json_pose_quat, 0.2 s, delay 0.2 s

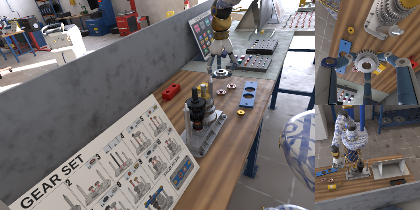R 495 -207 183, 1 -1 -100, 100 -5 1, 54, tips 0 -37 146, 30 18 146, -29 17 146. Base. Camera 230 541 555, 56 -63 -54, -81 -57 -17
{"arm": {"position": [0.495, -0.207, 0.183], "rotation": [0.005, 0.725, 0.689, -0.001], "gripper": 0.054, "thumb": [0.000, -0.037, 0.146], "index": [0.030, 0.018, 0.146], "middle": [-0.029, 0.017, 0.146]}, "base": [0.000, 0.000, 0.000]}

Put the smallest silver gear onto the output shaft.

{"arm": {"position": [0.485, -0.125, 0.236], "rotation": [0.002, 0.905, 0.425, -0.003], "gripper": 0.039, "thumb": [0.000, -0.015, 0.139], "index": [0.003, 0.002, 0.133], "middle": [-0.002, 0.001, 0.134]}}
